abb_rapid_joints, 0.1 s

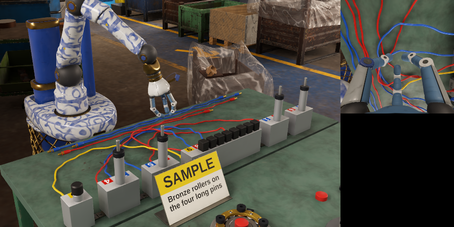R joints 1 18 31 115 -2 35 68, 453 229 106, 15 24 -96, 78 -63 -3, 24, tips 0 -20 147, 17 10 147, -18 10 147. Torso joints 504. Base. Camera 1654 -671 764, -73 56 -40, 61 79 -1
MoveAbsJ [1.4,17.6,31.3,115.2,-1.8,35.5,68.0], vmax, fine, tool0;
g_MoveTo 23.9;
Set_thumb [0.0,-19.8,146.7];
Set_index [17.1,9.8,146.8];
Set_middle [-17.5,10.3,146.9];
Set_torso [504.5];
Set_base [0.0,0.0,0.0];

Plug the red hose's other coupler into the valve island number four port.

MoveAbsJ [-5.3,20.3,31.9,112.9,-4.9,35.3,70.6], vmax, fine, tool0;
g_MoveTo 23.8;
Set_thumb [0.0,-20.0,146.9];
Set_index [17.5,10.2,146.7];
Set_middle [-17.6,10.2,147.0];
Set_base [0.2,0.0,0.0];
